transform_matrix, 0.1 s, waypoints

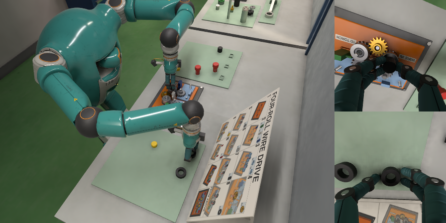R 624 -229 17, 1 1 -100, -10 99 0, 41, tips 0 -29 145, 12 29 147, -12 29 146. L 435 38 72, 0 1 -100, -25 97 1, 17, tips 0 18 145, 12 -16 146, -12 -16 146. Base. Camera 768 -661 786, -31 57 -76, 91 41 -6
right matrix: -0.995 -0.104 0.006 0.624 -0.104 0.995 0.006 -0.229 -0.006 0.005 -1.000 0.017; gripper: 0.041; thumb: 0.000 -0.029 0.145; index: 0.012 0.029 0.147; middle: -0.012 0.029 0.146
left matrix: -0.967 -0.255 -0.005 0.435 -0.255 0.967 0.007 0.038 0.003 0.008 -1.000 0.072; gripper: 0.017; thumb: 0.000 0.018 0.145; index: 0.012 -0.016 0.146; middle: -0.012 -0.016 0.146
base: 0.000 0.000 0.000

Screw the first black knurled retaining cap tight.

right matrix: -0.993 -0.114 0.006 0.624 -0.114 0.993 0.004 -0.229 -0.006 0.004 -1.000 0.017; index: 0.012 0.028 0.147; middle: -0.012 0.028 0.146
left matrix: -0.966 -0.259 -0.004 0.435 -0.259 0.966 0.008 0.037 0.002 0.009 -1.000 0.072; gripper: 0.002; thumb: 0.000 0.013 0.143; index: 0.012 -0.013 0.145; middle: -0.012 -0.012 0.144
